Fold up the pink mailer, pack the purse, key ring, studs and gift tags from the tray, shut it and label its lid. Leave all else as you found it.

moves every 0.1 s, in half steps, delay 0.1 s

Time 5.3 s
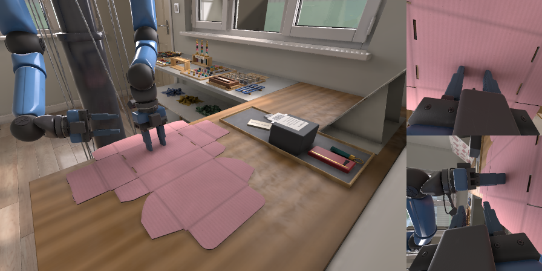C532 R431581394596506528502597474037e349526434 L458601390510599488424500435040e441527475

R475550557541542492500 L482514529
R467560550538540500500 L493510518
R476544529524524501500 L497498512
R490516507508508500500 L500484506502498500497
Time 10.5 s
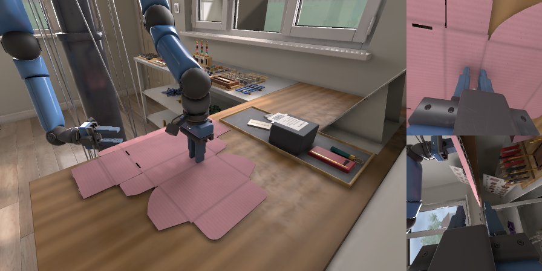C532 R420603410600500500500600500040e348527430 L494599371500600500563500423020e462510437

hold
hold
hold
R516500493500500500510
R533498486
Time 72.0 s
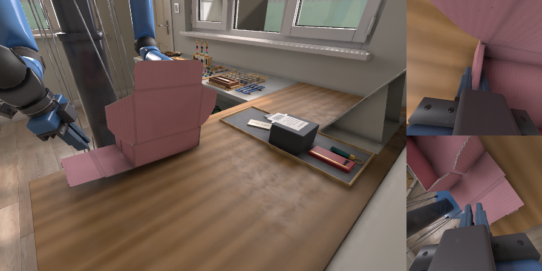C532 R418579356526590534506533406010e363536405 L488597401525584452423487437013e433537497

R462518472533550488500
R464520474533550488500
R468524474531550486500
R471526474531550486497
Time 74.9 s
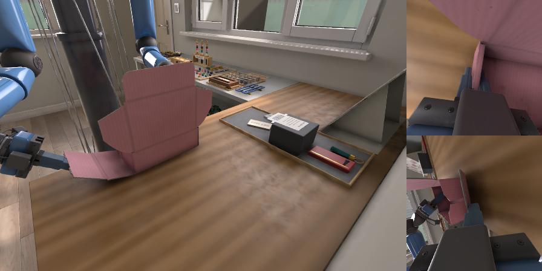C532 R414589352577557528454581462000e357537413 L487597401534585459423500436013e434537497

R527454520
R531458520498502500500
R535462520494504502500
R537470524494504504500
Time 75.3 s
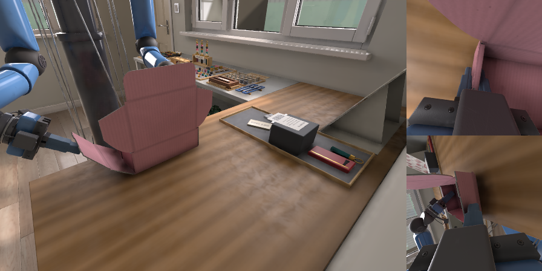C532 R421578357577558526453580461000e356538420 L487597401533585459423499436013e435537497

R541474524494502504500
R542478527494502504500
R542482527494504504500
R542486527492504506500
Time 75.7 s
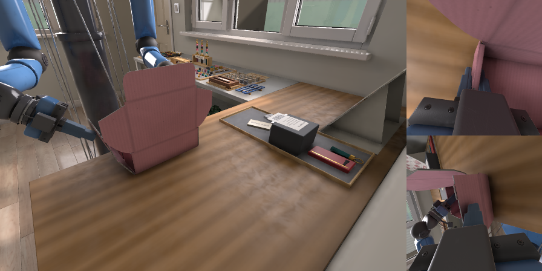C532 R428573362576561522450576459000e354537423 L487597401534585459423500436013e435537497

R543490525490504507520
R539502522485506511500
R531512516479506515537
R523516509477504517500
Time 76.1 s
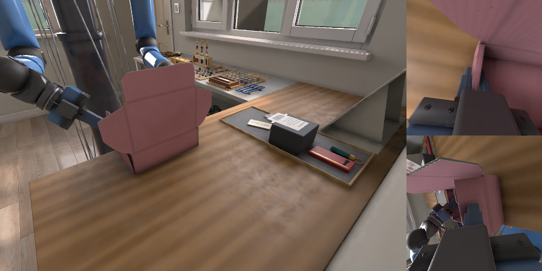C532 R437571367572568514444569454000e351537426 L487597401534585459423500437013e435537497

R520518505479504519540
R516518503479504519500
R512518503477502519523
R510518501479502519500
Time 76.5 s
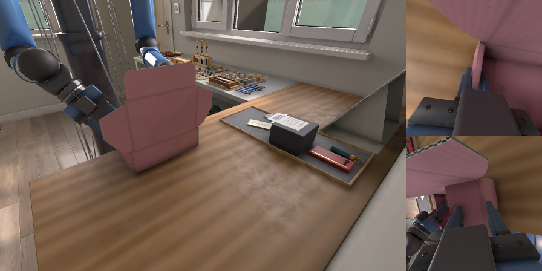C532 R442576369561580497433549445059e348537425 L487597401533585458423499437013e434537497

R510518501479502519508
R510518501477502519500
R512518501477502519504
R514518501479502521500
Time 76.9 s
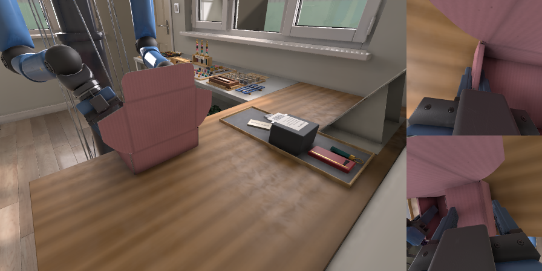C532 R444579369550585484427531439071e348537423 L487597401534585459423500437013e434537497

R514518501479502519500
R512524501477502519500
R508526498477502517493
R502532496485500511500
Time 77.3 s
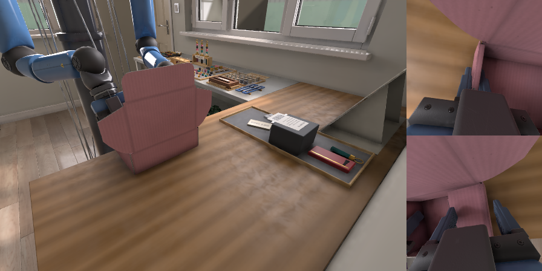C532 R447584369536587466423507437075e352538419 L487597401534585459423500437013e434537497

R498538494492500506475
R494540494
R492538494
R492524494
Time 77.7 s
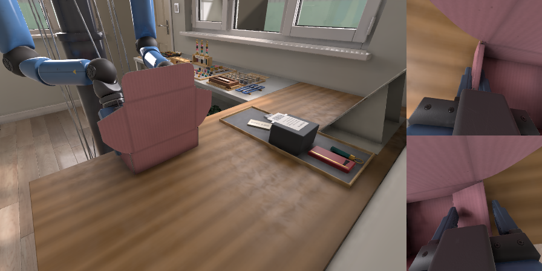C532 R446592368532586461423500437056e353538419 L487597401534584458422500437013e434537497

hold
hold
R498502500500500502500
hold
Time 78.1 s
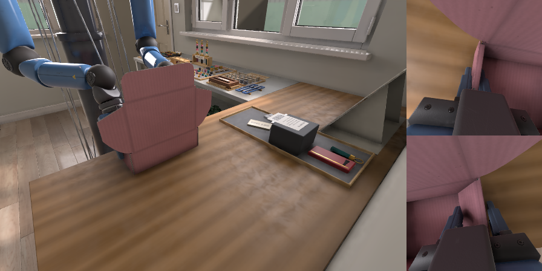C532 R446594368532586461423500437051e352538419 L487597401534584458422500437013e434537497

hold
R490514501510500509495
R480526503519500515490
R474530502521500517500
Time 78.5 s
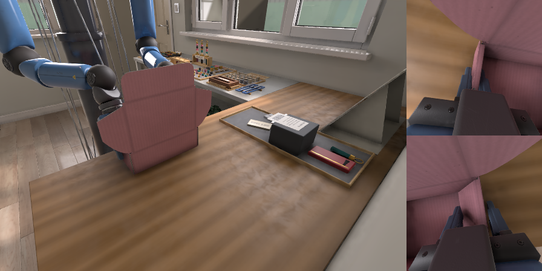C532 R444596368529589465422500437050e354538419 L487597401534584458422500437013e434537497

R474528502519500517500
R484518501513500511500
R486514501506500506460
R488512501500500506460
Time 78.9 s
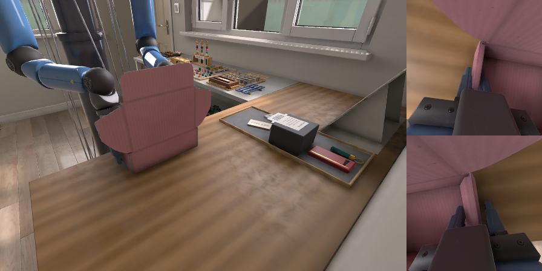C532 R442599369522595476423502437042e357538417 L487597401533584458422500437013e434537497

R486512497498500506470
hold
R494514500
hold
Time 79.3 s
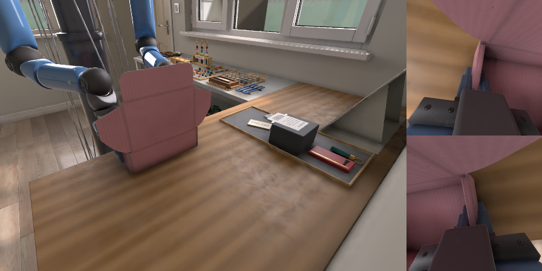C532 R441599369522595477422503437016e357538418 L486597401533584458422499438013e434537497

R496514502498498506500
hold
R496514502
hold
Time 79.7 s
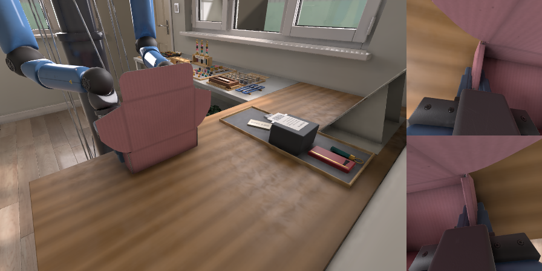C532 R440599368521595476422502437015e357538417 L486597401533584458422499438013e434537497

hold
R496514502498498502510
R496514502500498502509
hold
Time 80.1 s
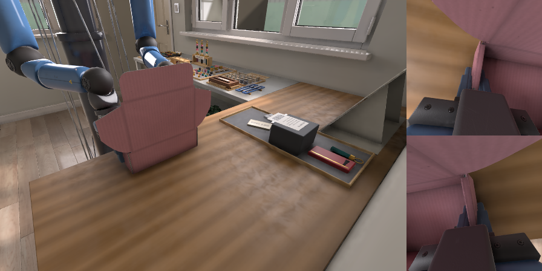C532 R440599368521595476422501438015e357538418 L486597401533584458422499438013e434537497

R502504500498498500500
hold
R502498500
R502500498500500500476
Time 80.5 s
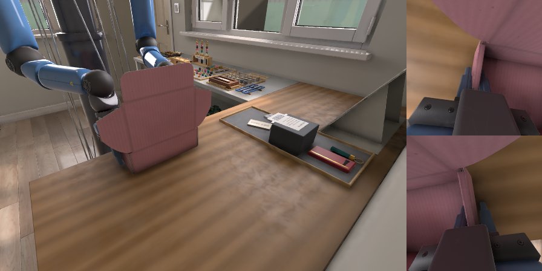C532 R440600369520595476422500437024e356538418 L487597401533584458422499437013e434537497

hold
hold
hold
hold
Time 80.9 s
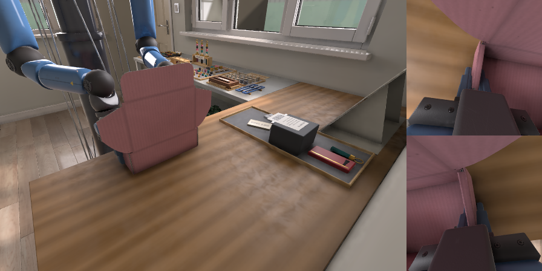C532 R440600369520595476422500437013e357538418 L487597401533584458422500437013e434537497

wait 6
R500502500
hold
hold
R506500494492498494500
R513496489483498485506
R517492485475498478500
R517494485473500476500
R513504489479500483500
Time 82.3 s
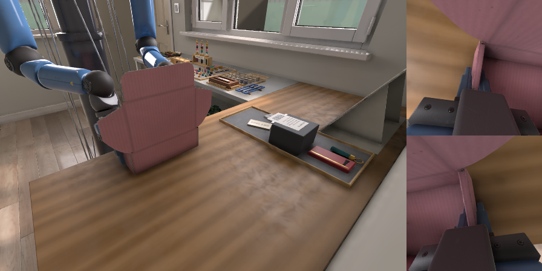C532 R442600367526591468423500437014e353538419 L487597401534584458423500437013e434537498

R508516492
R506524494
R502528496
hold
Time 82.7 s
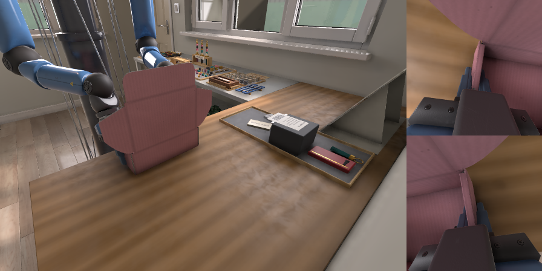C532 R442600366530588463423500436014e353537419 L487597401534585459423500436013e435537497

R502528496494500496510
R500528496492500500500
R500528496490502501500
hold
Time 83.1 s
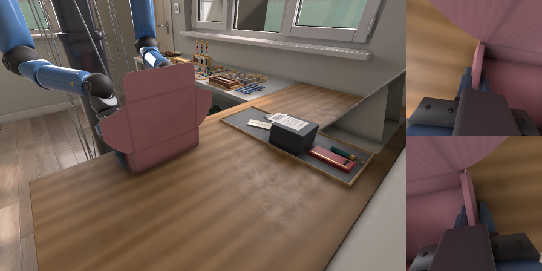C532 R442600366529588462423498436024e353537419 L487597401534585459423500436013e435537497

hold
hold
R502514496494502496500
R502500496496504494500
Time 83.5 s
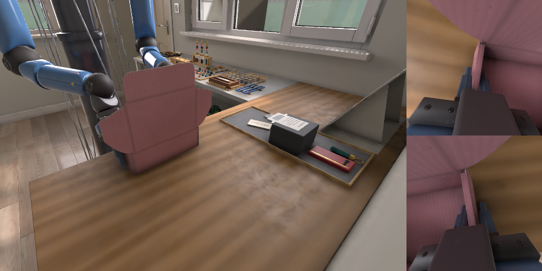C532 R443600366530588463424499435024e353538419 L487597401534585459423500436013e435537497

R502492496496504494500
R502488496494502496476
R500492498
hold
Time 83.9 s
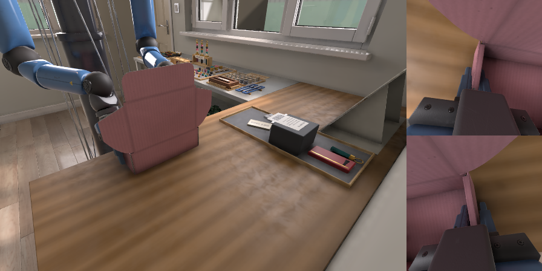C532 R443598366531587462423500436024e351538420 L487597401534585458422500437013e434537497

hold
hold
hold
hold
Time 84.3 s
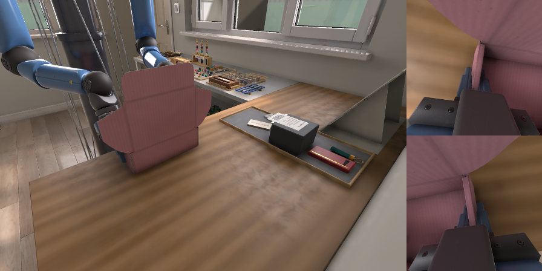C532 R443598366532586461423499437013e351537420 L487597401534585459422500437013e434537497

hold
R502502498504506502500 L509502487500506500500
R502504494506512504500 L518500471500512500500
R507504490506516504500 L527500458498518500500
R509506487504518502500 L531500450498520500500
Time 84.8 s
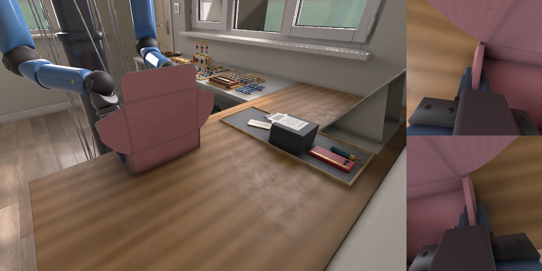C532 R443598365528587459418500443013e354538419 L490597396530585457418500443013e437537492

R511506485504520502500 L533500446498520498500
R511506485504520502500 L533500444498522498500
R513506485504520502500 L531500444498522500500
R513506487504518502500 L527500448498520500500
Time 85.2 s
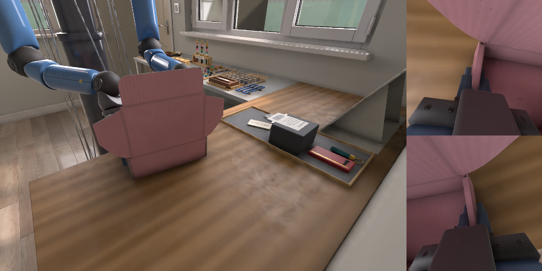C532 R446598361521587455409500458013e360538416 L497597384522585452409500458013e443537480

R511506489504514502500 L523500455498516498500
R508504492504512502500 L518500463498512500500
R504504496 L511500479498508500500
hold
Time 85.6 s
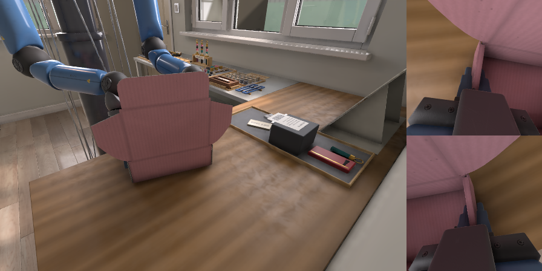C532 R448598359516587453406499467013e364537415 L501597377517585450406500467013e448536473

hold
R500504502504498502521 L500500498498500500521
L500500498
hold
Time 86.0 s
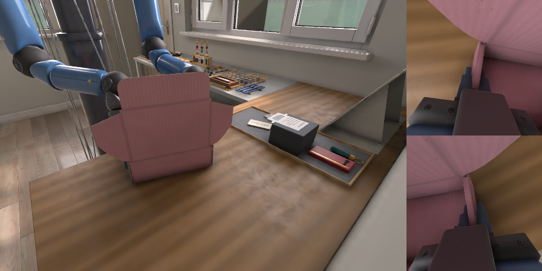C532 R448598359516587453406499467013e364537415 L501597377517585450406500467013e448536473

hold
hold
R500500500502500500500
R498492500 L500492502
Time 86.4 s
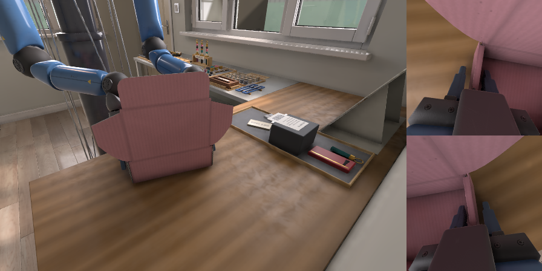C532 R448598359516588455406499466034e365537415 L502597376517584449406499467034e448536473

R498458500 L498456502
R498420500500498500500 L502418502
R490408503500490498500 L515406509502496500500
R478416507500480496500 L535416518504490500506
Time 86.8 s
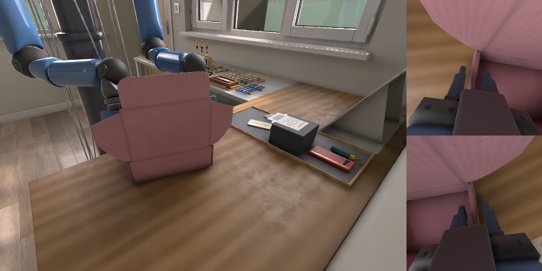C532 R447584360518588455407500463034e362537415 L503582377518585450406500466034e448536473

R461448510498464494500 L560442532504484502500
R445480515497450490500 L582466543504478504510
R437494518497446488500 L589478549506476504500
R437496518497444488500 L591480550506476504505
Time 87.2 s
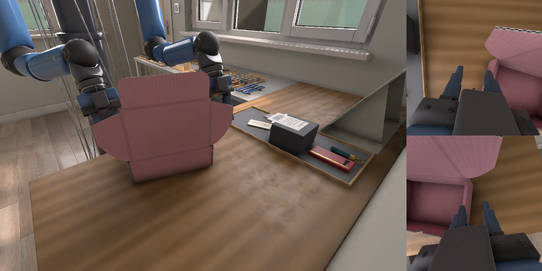C532 R436577363538585464425505434034e345537424 L519573386523587456412499452044e453535471

R437496520497444488500 L591480550506474504500
R437496520497444490500 L591480552506474504504
R437496520497444490500 L589480551506476504500
R441494520497446490500 L589480549506476504504
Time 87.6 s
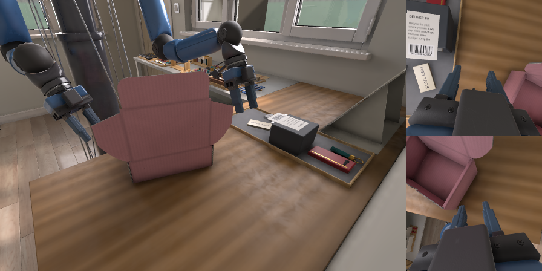C532 R421576367557581483459509409034e339533440 L539568398527589464423497436053e462533468

R465496514498466492500 L589480549508476502500
L591480550508476502504
R500502500 L589480549506474504500
L589478549506474504505
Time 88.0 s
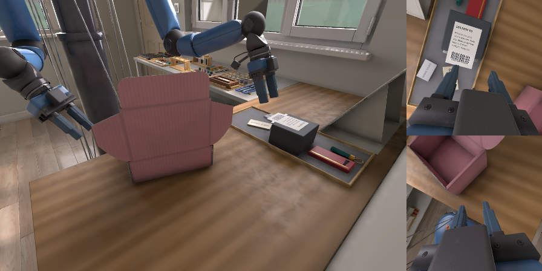C532 R417575369562578491474510404034e342533444 L557565407530591472434498425061e472529465

L589478549506476504500
L581480547506478504500
L548486531504486502500
L515494509
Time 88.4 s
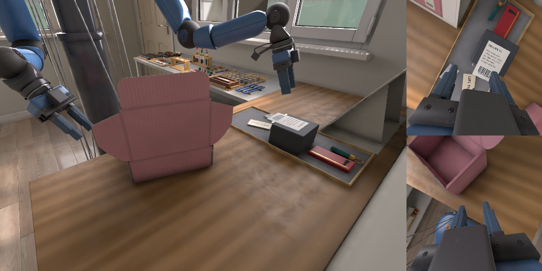C532 R417575369561578491474510404034e342533444 L576560418530593481449499414066e487521463

hold
hold
hold
hold
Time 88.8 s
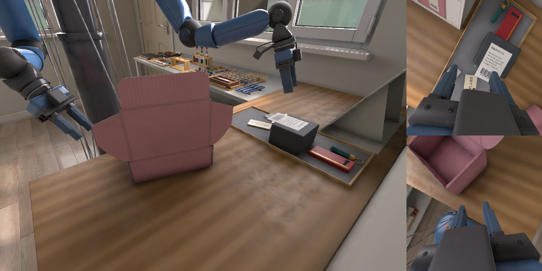C532 R417575369561578491474510404034e342533444 L576560418531593482449500414066e487521463

hold
R500498502
hold
hold
hold
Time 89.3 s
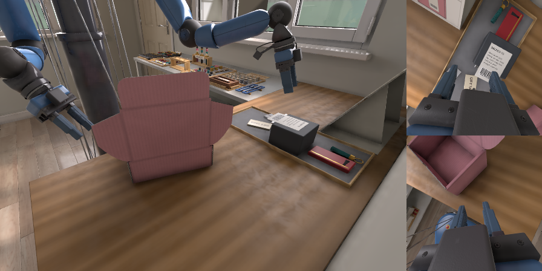C532 R417575369561578491474510404034e342533444 L576560418531593482449500414066e487521463

B500503497
B501511489
L502500502 B502522478
B504533467
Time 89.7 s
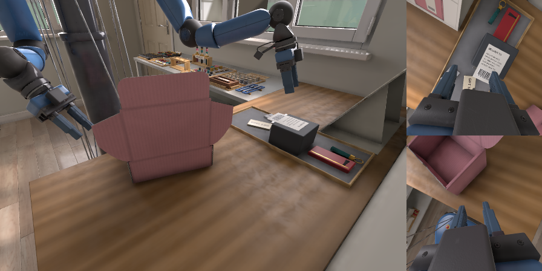C532 R416575369561578490472510405034e343533445 L576560415531593481447500415066e488521463

B505543459
B506549452
B506552448
B506552447
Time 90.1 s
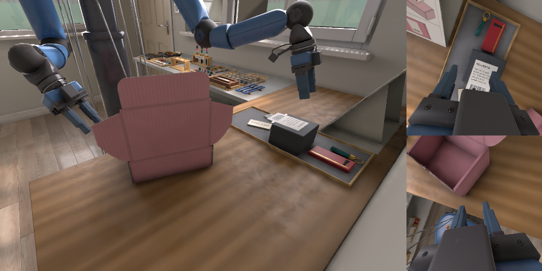C532 R421575378559578480457510410034e360533465 L586560398527593476435500424066e507521458

B506550449
B506546453
B505539461
B503530470
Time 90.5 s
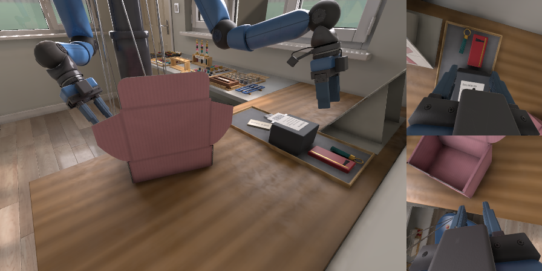C532 R426575384555578472445510417034e378533479 L592560381523593473424500435066e522521451

B502519480
B501508491
hold
hold
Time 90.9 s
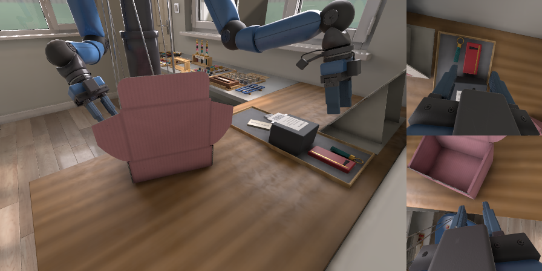C532 R427575386554579470442510419034e383533482 L593560376522593472422500437066e526521449

hold
hold
hold
hold
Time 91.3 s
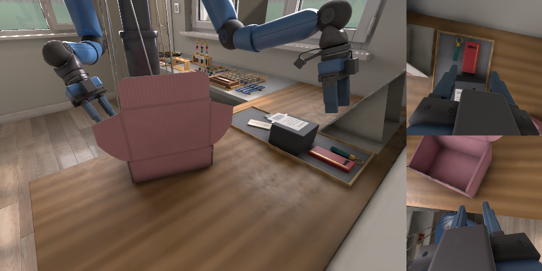C532 R427575386554578470442510419034e382533482 L593560376522593472422500437066e525521449

hold
hold
hold
hold
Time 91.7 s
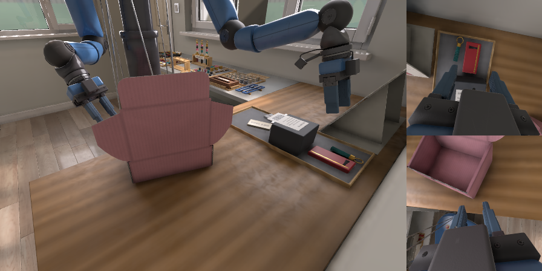C532 R427575386554578470442510419034e383533482 L593560376522593472422500437066e526521449

R500508500e500508500 L502508500e500508500
R502524500e500524500 L502524500e500524500
R500538500e500538500 L500540500e500538500
R500548500e500542500 L498548500e498544502
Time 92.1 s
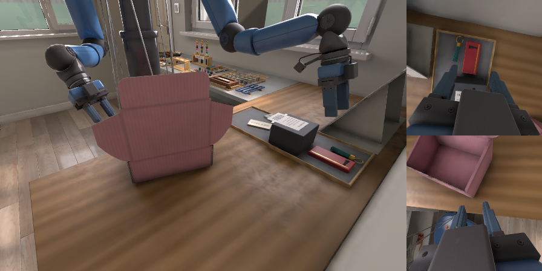C532 R427580386554578470442510419034e383537482 L593565376522593472422500437066e526525449

R500552500e500542500 L498550500e498542502
R500544500e500540500 L500544500e500540500
R500536500e500540500 L500538502e500540500
R500532500e500540500 L500534502e500540500
